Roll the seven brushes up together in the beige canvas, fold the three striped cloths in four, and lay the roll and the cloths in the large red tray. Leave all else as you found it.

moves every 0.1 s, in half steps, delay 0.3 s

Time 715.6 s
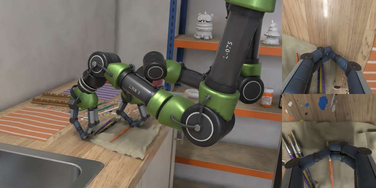C515 R497602520501600505591501459000t500493628i512508631m488508631e595565529 L459598488501600499407502537000t500506646i512498648m488496648e542564433

Rt500497500i500503500
Rm500501500
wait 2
R502488500498500500500
R498476500496500500500
R488464501494498502500
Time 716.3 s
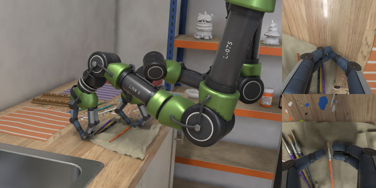C515 R497602520501600505591501459014t500484629i512515630m488515630e595565529 L459598488501600499407502537000t500506646i512498648m488496648e542564433

R476460502492494503500
R478468501
hold
hold
hold
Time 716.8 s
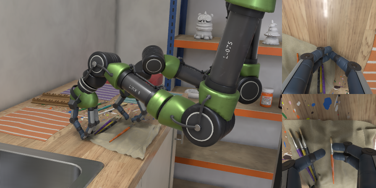C515 R494596520500600501592500461014t500484629i512515630m488515630e593565529 L460598488501600499407502537000t500506646i512498648m488496648e542564433

R502498498
hold
R488496499t500491500i500509500m500509500
R466494500500496500500t500490500i500510500m500510500
R446492502500494500500
R434492502500492500500
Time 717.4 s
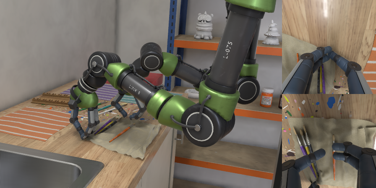C515 R493595520500600500592500461014t500484629i512515630m488515630e591565528 L460598488501600499407502537000t500506646i512498648m488496648e543564433

R434496502500492500500
R438502500500492502500
R452508501500494502500
R470512500
R486512501
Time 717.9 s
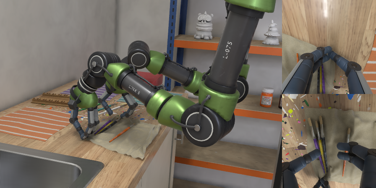C515 R483594521501600500594500465033t500474629i512524630m488525630e581564527 L459598488501600499407502537000t500506646i512498648m488496648e542564433

R494508500500498500500
hold
hold
hold
hold
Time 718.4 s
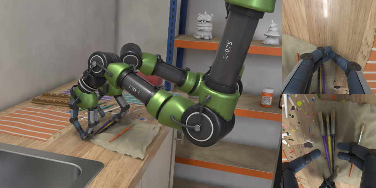C515 R476596521500600500595500468033t500474629i512524630m488525630e575564526 L459598488501600499407502537000t500506646i512498648m488496648e543564433

R504504496t500501500i500499500m500499500
R503510492t500503499i500498500m500498500
R503516492500502500500t500501500i500499500m500499500
R502518494500502498500t500503499i500498500m500498500
R502520496t500500501i500500501m500500501
R502520496
R502516498i500501500
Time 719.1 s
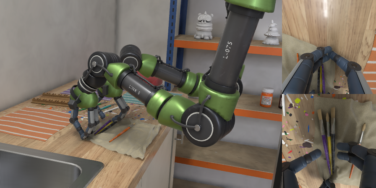C515 R476598520500600500595500468030t500476629i512523630m488523630e575564526 L459598488501600499407502537000t500506646i512498648m488496648e543564433

R502512498
hold
hold
R502500500
hold
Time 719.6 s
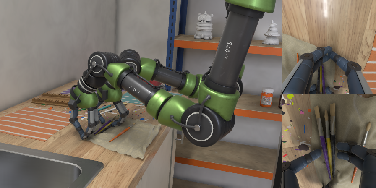C515 R476602519501600500595499467031t500476630i512523631m488524631e576564526 L459598488501600499407502537000t500506646i512498648m488496648e543564433

hold
Rt500505500i500495500m500494500
hold
Rt500505500i500495500
Rt500505500i500495500m500495499
Rt500501500i500498500
Rt500502499m500498499
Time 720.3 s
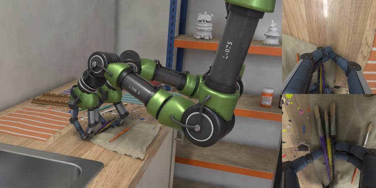C515 R476602519501600500595499467024t500479630i512521631m488520631e576564526 L459598488501600499407502537000t500506646i512498648m488496648e543564433

Rt500502498i500499499
Rt500504498i500498499m500498499
Rt500503499m500497499
hold
hold
